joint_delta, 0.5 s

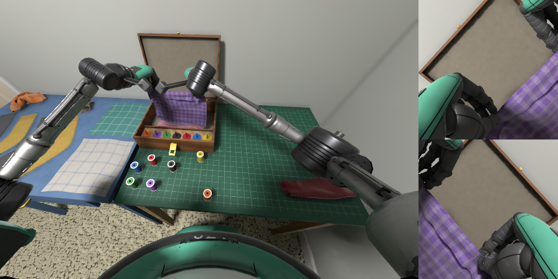R joints 61 12 -61 93 9 -74 48, 595 60 232, 38 0 -92, 90 24 37, 0, tips 15 39 125, 21 52 126, 4 50 125, -12 47 122, -28 49 109. L joints 41 47 -30 107 39 -57 18, 605 217 234, 37 -3 -93, -88 30 -37, 0, tips 16 -43 123, 21 -57 125, 5 -55 124, -13 -51 122, -28 -53 109. Torso joints 301. Base. Head 0 48. Camera 108 0 550, 61 0 -79, 0 -100 0

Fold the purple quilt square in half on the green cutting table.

R497500500501501497500500t501510497i500493497m500499499r500500500l500500500 L494503501504498502502500t500496499i499503499m500500500r500500500l500500500 B500500500
